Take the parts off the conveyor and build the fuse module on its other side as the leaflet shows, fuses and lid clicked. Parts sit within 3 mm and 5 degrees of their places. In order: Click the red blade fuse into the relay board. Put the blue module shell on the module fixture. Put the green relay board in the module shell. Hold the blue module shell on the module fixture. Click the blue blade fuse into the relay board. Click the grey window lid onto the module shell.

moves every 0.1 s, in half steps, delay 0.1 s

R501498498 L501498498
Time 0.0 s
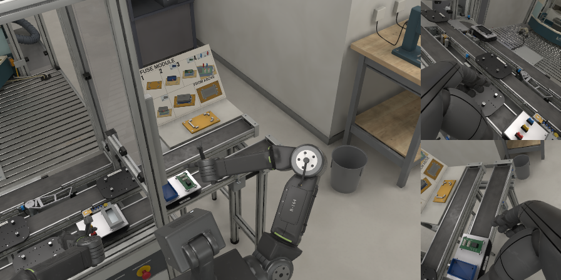C543 R475772511430553549571542556081t513490603i518589604m503590605r489590602l476588586e558722459 L381786455503558581599487506081t513510603i518411604m503411605r489410602l476412586e372731360

B504498500
B514493499
B527486499
B536481499
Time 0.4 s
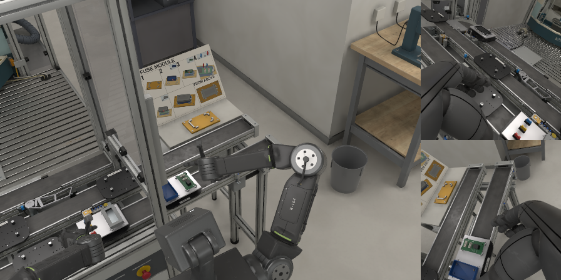C543 R475771514431553549571542556081t513490603i518589604m503590605r489590602l476588586e558722462 L381786458503558582599487506081t513510603i518411604m503411605r489410602l476412586e372731363

L503504517 B541478498
B540479498
B534482499
B523488499
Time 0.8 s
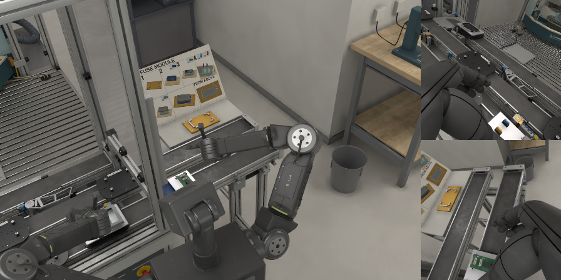C543 R476773538431553549572543555081t513490603i518589604m503590605r489590602l476588586e559722481 L382787482503559581599487505081t513510603i518411604m503411605r489410602l476412586e372731383

R501490477 B510495499
hold
hold
hold
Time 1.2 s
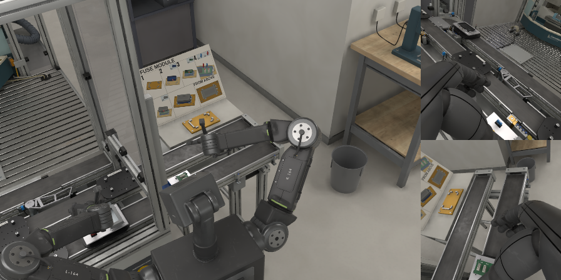C543 R477772539431553549572542555081t513490603i518589604m503590605r489590602l476588586e560722487 L382786484503558581599488505081t513510603i518411604m503411605r489410602l476412586e372731388

hold
hold
hold
hold
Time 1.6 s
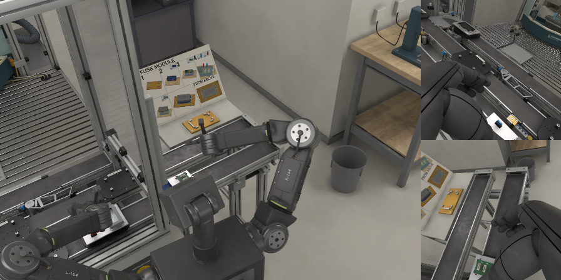C543 R476772541431553549572542555081t513490603i518589604m503590605r489590602l476588586e559722488 L382787485503559581599487505081t513510603i518411604m503411605r489410602l476412586e372731389

hold
hold
hold
hold
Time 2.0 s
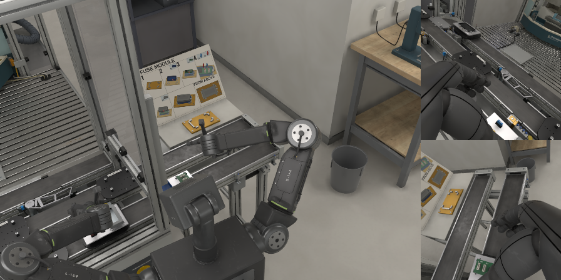C543 R477772539431553549572542555081t513490603i518589604m503590605r489590602l476588586e559722487 L382786484503558581599487505081t513510603i518411604m503411605r489410602l476412586e372731389

hold
hold
Li499500500m500506500r500501500
Li498500500m500528495r500517501l501507503
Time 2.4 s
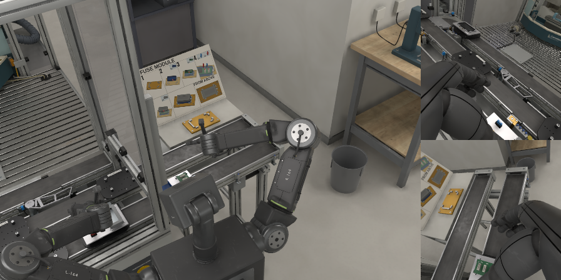C543 R476772540431553549572542555081t513490603i518589604m503590605r489590602l476588586e559722487 L382786485503558581599487505081t513510603i518411604m503411605r489410602l476412586e372731389

Li496500500m501547477r501544490l503531505
Li496500500m502543464r502553464l506551488
Lm502523467r502536457l505545464
Lm501507481r501513468l505522461
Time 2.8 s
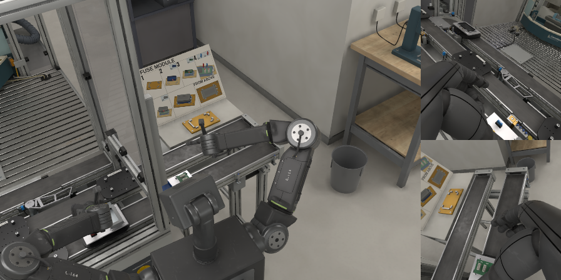C543 R476772540431553549572542555081t513490603i518589604m503590605r489590602l476588586e559722487 L382786485503558581599487505062t513510603i514411604m505460577r491462580l479457584e372731389

Lm500502493l501503477
Lm500501495l500499492
Lm500500497r500500498l500500498
L498500496499498497500l500500498
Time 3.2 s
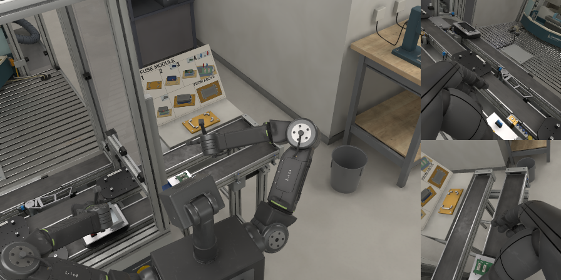C543 R476772540431553549572542555081t513490603i518589604m503590605r489590602l476588586e559722487 L382786485503558581599487505060t513511603i513412604m505464564r491467559l482467551e372731389

L494506491498496492500r500500498l500500499
L485512483498490482500e496506481
L476520474497486469500e495512468
L472528467499480456500r500499499e493516457
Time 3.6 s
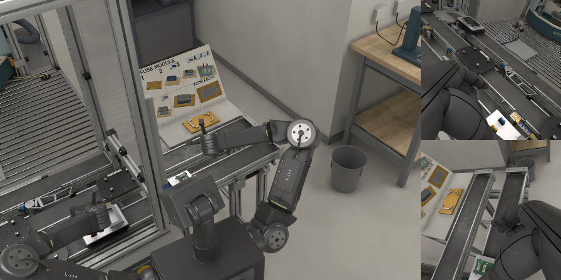C543 R476772540431553549572542555081t513490603i518589604m503590605r489590602l476588586e559722487 L380788483504559581598481509060t513511603i513412604m505463563r491467557l482467550e372732388

L471534461501476441500e491526446
L475538459504472426500e489534437
L482536462512468411500e488546432
L491530470519466397500e488558429
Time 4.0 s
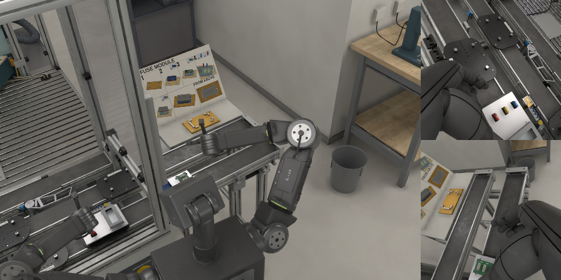C543 R476772540431553549572542555081t513490603i518589604m503590605r489590602l476588586e559722487 L376793477513555582583449521060t513511603i513412604m505463563r491466556l482467550e370736379

L500518483530464385500e487572431
L506502499542460374500e486586435
L503484517553456364500e485600444
L492468533562452358500e484612460
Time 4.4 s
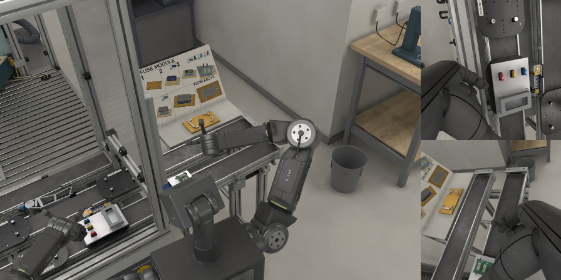C543 R476772540431553549572542555081t513490603i518589604m503590605r489590602l476588586e559722487 L376795475522526594527406520060t513511603i513412604m505463563r491466556l482467550e368747367

L474458545567448355500e482626476
L450458556567442350500e482632495
L432474565561436348500e480636518
L420502572548432347500e483632546
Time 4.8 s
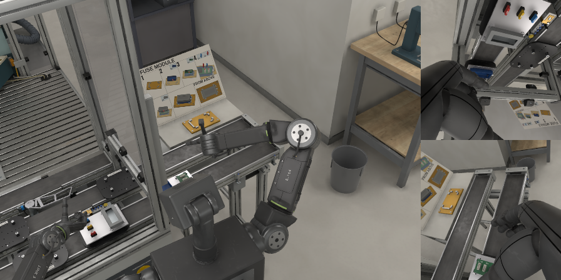C543 R476772540431553549572542555081t513490603i518589604m503590605r489590602l476588586e559722487 L370787483493480598446418480060t513511603i513412604m505463563r491466556l482467550e365766361

L422538580533432351500e485620569
L438574588514436358500e486602592
L465604595495442369500e489584606
L497624594474450381500e494568616
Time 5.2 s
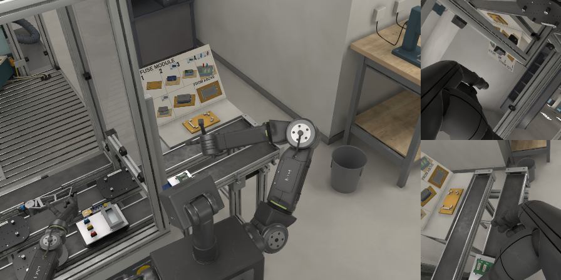C543 R476772540431553549572542555081t513490603i518589604m503590605r489590602l476588586e559722487 L355794496443492582419488442060t513511603i513412604m505463563r491466556l482467550e363787371

L530634588457460396500
L553630575446470413500
L563614557437480429500
L559590538435488446500
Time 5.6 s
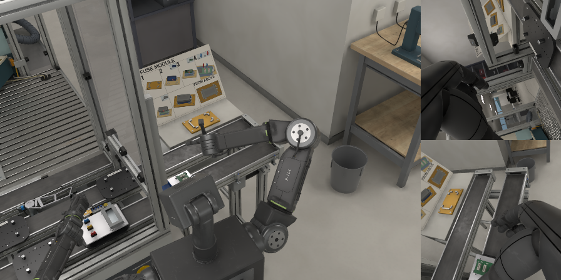C543 R476772540431553549572542555081t513490603i518589604m503590605r489590602l476588586e559722487 L358818510437546562437515424060t513511603i513412604m505463563r491466556l482467550e362796390

L551564520435496456500
L548542508439504466500
L546524500445510470500e504466565
L548510494451516472500e504462558
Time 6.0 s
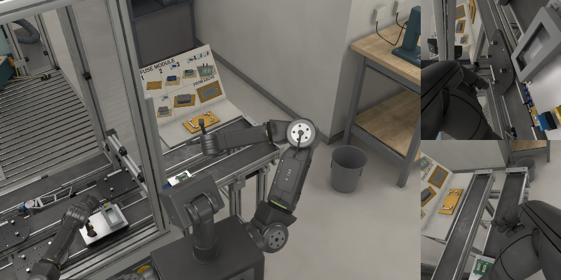C543 R476772540431553549572542555081t513490603i518589604m503590605r489590602l476588586e559722487 L366830513451579537441501419060t513511603i513412604m505463563r491466556l482467550e362793404

L546498490458516476500e505464549
L543490490464516478500e506464545
L538486490472516481500e506470538
L533484491477514484500e506476531
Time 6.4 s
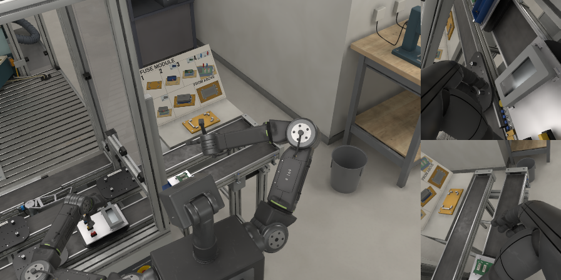C543 R476772540431553549572542555081t513490603i518589604m503590605r489590602l476588586e559722487 L374831512464591521433491426060t513511603i513412604m505463563r491466556l482467550e363787413

L524486492485512487500e504480522
L518488495490508491500e504490515
Le503496509
hold
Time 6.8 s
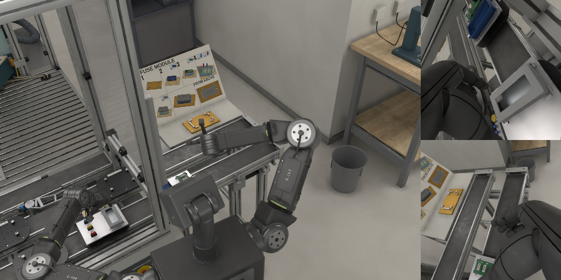C543 R476772540431553549572542555081t513490603i518589604m503590605r489590602l476588586e559722487 L378829511472595514428489431060t513511603i513412604m505463563r491466556l482467550e363783416

hold
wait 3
L503498495
hold
hold
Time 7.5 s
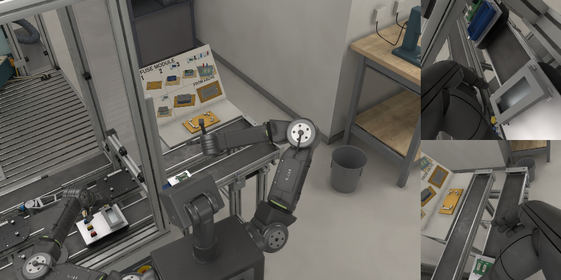C543 R476772540431553549572542555081t513490603i518589604m503590605r489590602l476588586e559722487 L378829511473595514428489432060t513511603i513412604m505463563r491466556l482467550e363783417

hold
hold
L497500491499502497500t500496501i500504501
L492500480497506493500t500490501i500510501
L483502464492512487500t500488501i500512501
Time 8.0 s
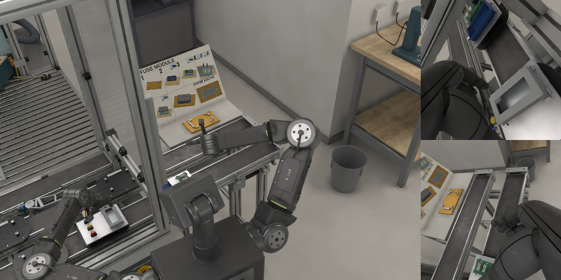C543 R476772540431553549572542555081t513490603i518589604m503590605r489590602l476588586e559722487 L378829510473595514428489432059t513510603i513414605m505463563r491466556l482467550e363783416

L475504452491516482500t500487500i500509499
L470506441490520476500t500488500i500508499
L468510437489522473500t500488500i500510500
L466526453490518476500t500488500i500512500
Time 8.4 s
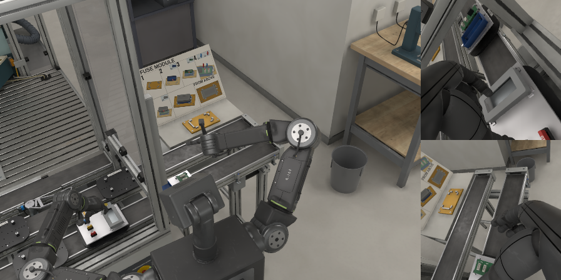C543 R476772540431553549572542555081t513490603i518589604m503590605r489590602l476588586e559722487 L375830503483598511422493438036t513494604i513428605m505463563r491466556l482467550e362784412

L469542472491514482500t500496500i500505500m500500499r500500499
L477546492t501484497i501516497m500500498r500500498l500500498
L487538501496504495500t499500500i500503500m501500500r500500499l500501500
L495522504498502499500t499500500i500502500m500500501l500500501
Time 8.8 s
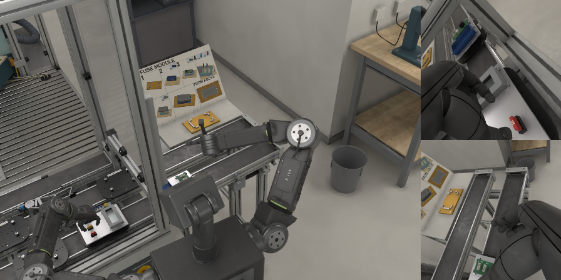C543 R476772540431553549572542555081t513490603i518589604m503590605r489590602l476588586e559722487 L370835497495600507416500446019t513483604i513440605m505463562r491466555l482467550e363788411

Lt499503501i499495501r500500501
hold
hold
hold
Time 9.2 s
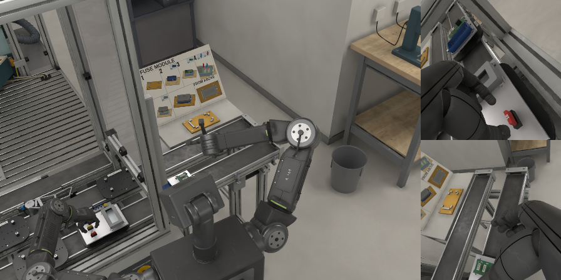C543 R476772540431553549572542555081t513490603i518589604m503590605r489590602l476588586e559722487 L369838498496600506415500447018t512482604i513440605m505463563r492466555l482467550e363789413

hold
L502508501
L502518501
L503524499
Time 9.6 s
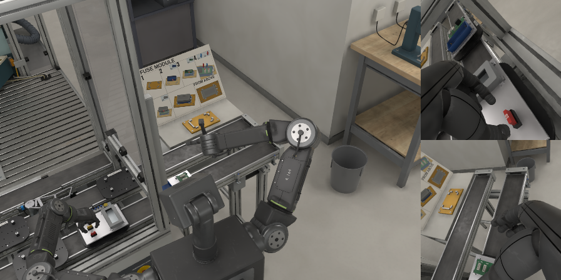C543 R476772540431553549572542555081t513490603i518589604m503590605r489590602l476588586e559722487 L369839498496600506415500447017t512481604i513440605m505463563r492466555l482467550e363789413

L501524498
L501520498
L501518498e503504507
Le501498506
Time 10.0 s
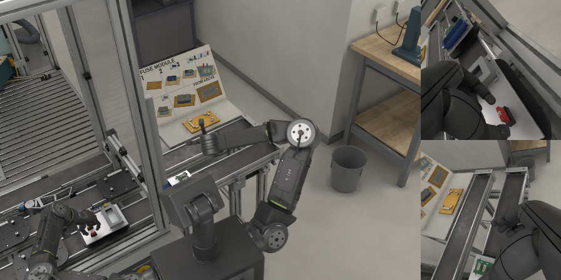C543 R476772540431553549572542555081t513490603i518589604m503590605r489590602l476588586e559722487 L369843498496600506415500447017t512481604i513440605m505463563r492466555l482467550e364791413

hold
hold
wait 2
Lt500497500i500502500
Lt500495500i500505500
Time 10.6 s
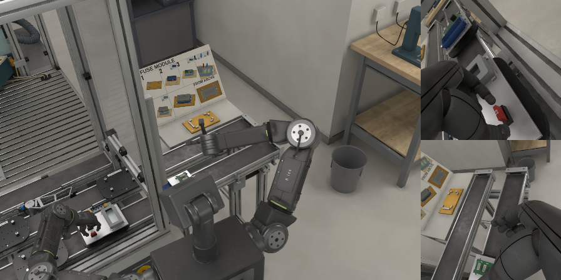C543 R476772540431553549572542555081t513490603i518589604m503590605r489590602l476588586e559722487 L369844498496600506415500447017t512481604i513440605m505463563r492466555l482467550e364791414

Lt500495500
Lt500495500i500505500
Lt500496500i500505500
Lt500496500i500505500
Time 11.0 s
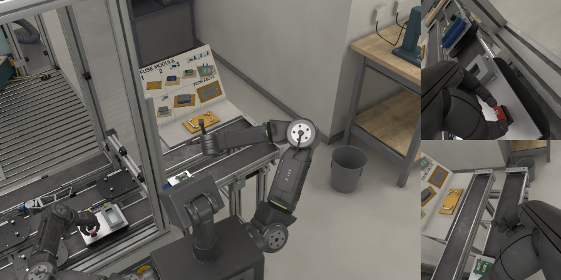C543 R476772540431553549572542555081t513490603i518589604m503590605r489590602l476588586e559722487 L369844498496600506415500447009t512476605i513445605m505463563r492466555l482467550e364791414

Lt500499500i500502500
Lt501494498i501506498m500500499r500500499l500500499
Lt501489496i502511496m500500497r500500497l501500498
Lt501486495i502513495
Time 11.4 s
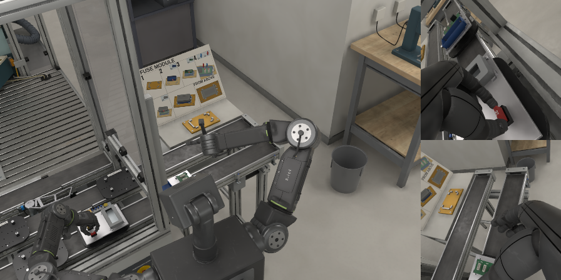C543 R476772540431553549572542555081t513490603i518589604m503590605r489590602l476588586e559722487 L369844498496600506415500447007t513475604i513447605m505463562r492466555l482467550e364791414

L502498497t501487496m500500497l501500498
L502488497t501487496i502513496m500500497r500500498l501500498
L502476497r500500498
L501458498m500500497r500500498l500500498
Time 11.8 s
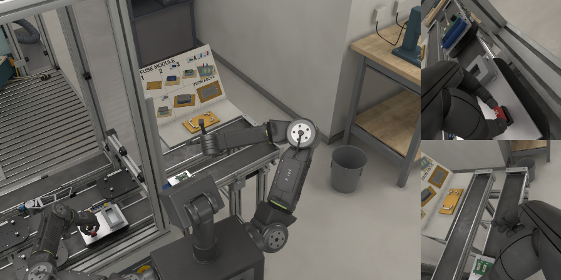C543 R476772540431553549572542555081t513490603i518589604m503590605r489590602l476588586e559722487 L369844498496600506415500447006t512474604i513447605m505463558r492467552l483467547e364791413

L501444498
L503444499m500500498r500500498l500500498
L503454499m500500498r500500498
L501472498
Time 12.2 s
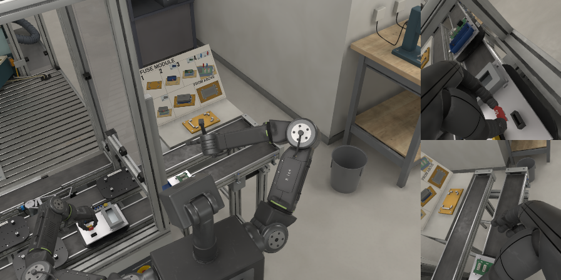C543 R476772540431553549572542555081t513490603i518589604m503590605r489590602l476588586e559722487 L369835498496600506415500447006t512474604i513447605m505463555r492467550l482467545e363788413

L502486497t502487496m500500498r500499498l500499498
hold
hold
hold
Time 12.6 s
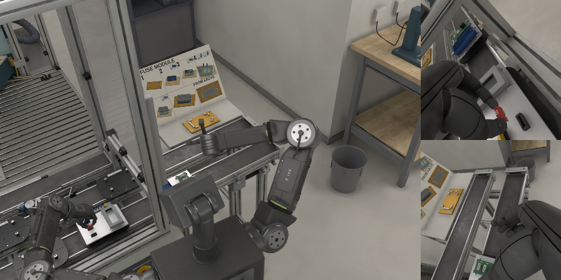C543 R476772540431553549572542555081t513490603i518589604m503590605r489590602l476588586e559722487 L369833498496600506415500447006t513474604i513447605m505463553r492466548l482466543e363787413

L499492487501496503500
L495486472502490508500m500499499r500499500l500499500
L488474451503484517500
L484466431506478523500
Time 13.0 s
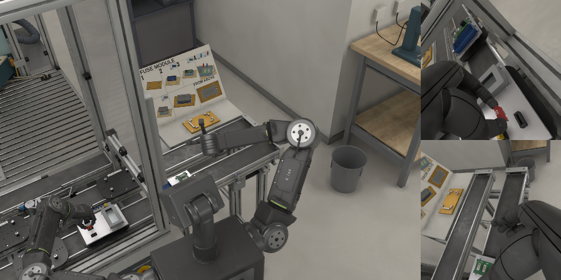C543 R476772540431553549572542555081t513490603i518589604m503590605r489590602l476588586e559722487 L368832496493600506417498444006t513474604i513447605m505463553r492465548l482466543e362786410

L481458417508474527500
L479454409509470530500r499499499
L479452406508470532500
L476452407508470532500
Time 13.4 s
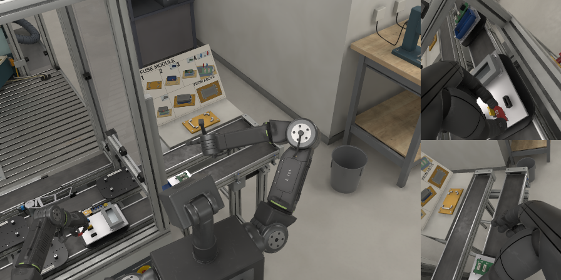C543 R476772540431553549572542555081t513490603i518589604m503590605r489590602l476588586e559722487 L364825483476597508428488432007t513474604i513447605m505462552r491465547l482465543e359781393

L476452407508470532500
L476452407508468532500
L476454407509468533500
L478454408508468532500
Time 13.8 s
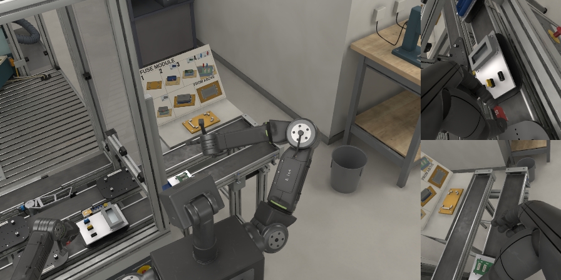C543 R476772540431553549572542555081t513490603i518589604m503590605r489590602l476588586e559722487 L359817467457590507445480419007t513474604i513447605m505462552r491464547l482465543e360776375

L479456413508472532500
L481460422505474528500
L485470439504480522500
L490478457503486514500
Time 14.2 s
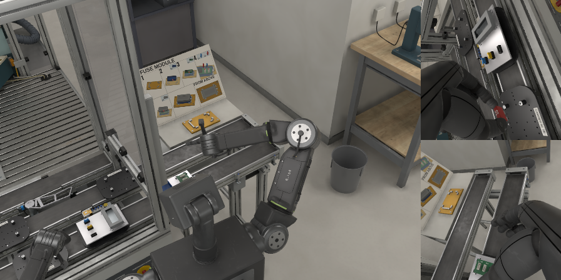C543 R476772540431553549572542555081t513490603i518589604m503590605r489590602l476588586e559722487 L354810453441581503462476411007t513474604i513447605m505462552r491464547l482465543e365773360

L496488478502492508500
L498494489
hold
hold
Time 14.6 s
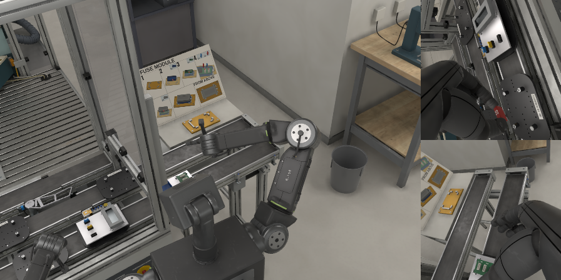C543 R476772540431553549572542555081t513490603i518589604m503590605r489590602l476588586e559722487 L353808449437578501468475409007t513474604i513447605m505462552r491464547l482465543e368772355

L504498498
hold
B501498501
L503498499 B504492505
B509484510
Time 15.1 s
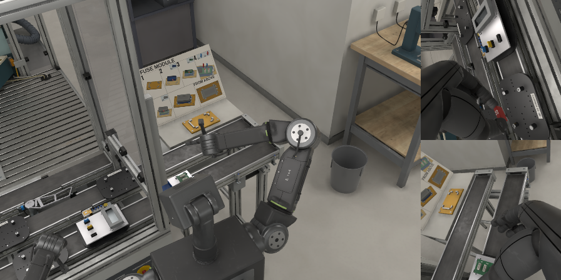C543 R476772540431553549572542556081t513490603i518589604m503590605r489590602l476588586e559722488 L353808449437578501468475409007t513474604i513447605m505462552r491464547l482465543e368772355

B515476514
B520468519
B524461523
B527456527
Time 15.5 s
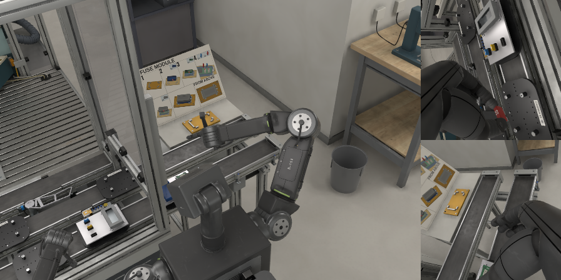C543 R476772551428553546569542559081t513490603i518589604m503590605r489590602l476588586e562723500 L358808454437578497473475407007t513474604i513447605m505462552r491464547l482465543e376772360

B530451530
B533447533
B535444534
B536443535
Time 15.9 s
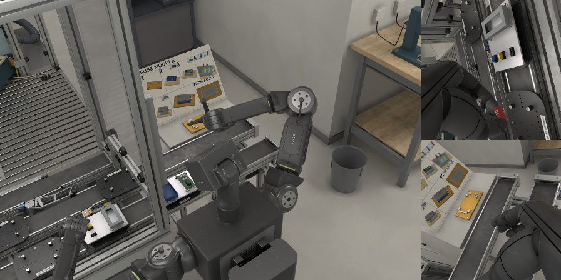C543 R475772571424553539563542565081t513490603i518589604m503590605r489590602l476588586e565722528 L367808463438578491482475405007t513474604i513447605m505462552r491464547l482465543e393772371

B537442535
B536443535
B534445533
B532449531
